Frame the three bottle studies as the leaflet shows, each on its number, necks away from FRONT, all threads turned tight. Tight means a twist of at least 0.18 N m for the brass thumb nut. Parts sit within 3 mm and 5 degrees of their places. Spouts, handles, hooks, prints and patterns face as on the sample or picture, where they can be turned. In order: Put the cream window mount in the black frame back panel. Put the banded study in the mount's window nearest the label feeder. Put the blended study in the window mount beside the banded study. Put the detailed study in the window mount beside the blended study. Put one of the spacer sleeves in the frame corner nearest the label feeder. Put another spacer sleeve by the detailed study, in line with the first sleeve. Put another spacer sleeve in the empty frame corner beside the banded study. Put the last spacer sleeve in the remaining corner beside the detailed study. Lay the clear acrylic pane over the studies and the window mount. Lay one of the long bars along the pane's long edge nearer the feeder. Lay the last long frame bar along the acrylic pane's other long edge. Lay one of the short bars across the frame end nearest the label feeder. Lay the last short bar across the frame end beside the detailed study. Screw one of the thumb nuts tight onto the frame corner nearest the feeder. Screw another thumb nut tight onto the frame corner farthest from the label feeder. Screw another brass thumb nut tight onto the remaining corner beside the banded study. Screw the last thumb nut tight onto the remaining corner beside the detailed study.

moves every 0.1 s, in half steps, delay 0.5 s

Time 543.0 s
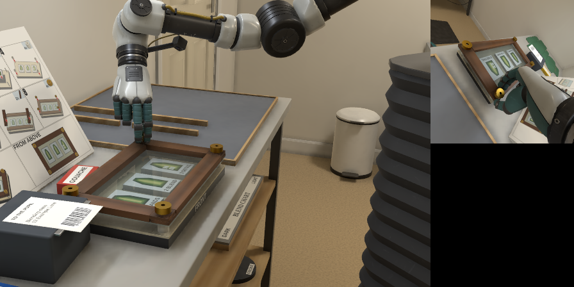C521 R466589504500600500521500402032t515523624i524570625m506570625r490541566l478539559e536537533

R504496498500504500500t500505500i500496500m500495500
R504496500500504500500t500504500i500496500m500496500
R503496502499508502500t500503499i500499500m500498499
R504496500499518502500t501518494i499493497m500492496r500500498l501500499
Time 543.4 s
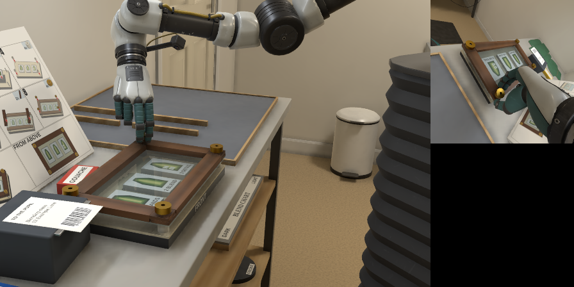C521 R466589504500600500521500402027t515526624i524568625m506567625r490541566l478539559e536537533

R502496501500546500500t503528489i498488496m500486494r500500497l501500497
R503496499500570500500t503527489i498487496m500486494
R503494499500590500500t504528489i498486496m499485494r500500497l501500497
R505494499500598500500t503526490m499486494r500500497
